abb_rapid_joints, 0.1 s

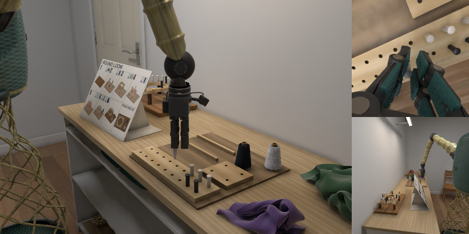R joints 146 44 -36 110 -24 -19 10, 447 -709 124, 0 0 -100, -67 -74 0, 13. Torso joints 768. Base. Camera -98 -1460 521, 55 77 -33, 81 -58 -1
MoveAbsJ [146.3,43.8,-36.5,109.8,-23.8,-19.1,10.4], vmax, fine, tool0;
g_MoveTo 13.0;
Set_torso [767.9];
Set_base [0.0,0.0,0.0];

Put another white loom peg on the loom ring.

MoveAbsJ [144.1,39.9,-32.2,110.3,-21.8,-20.1,13.5], vmax, fine, tool0;
g_MoveTo 7.1;
